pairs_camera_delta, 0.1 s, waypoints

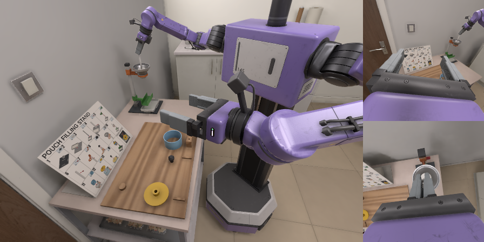R -261 -422 1052, -45 63 63, 17 -63 75, 9. L -1 -29 397, -79 -27 54, 61 -41 68, 94. Base. Camera 710, -6 -78 -62

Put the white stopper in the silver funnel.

R: position x=-1 y=+9 z=+8 rotation rx=+0.0 ry=-0.2 rz=-0.1 grip=-9 | L: position x=-1 y=+1 z=-1
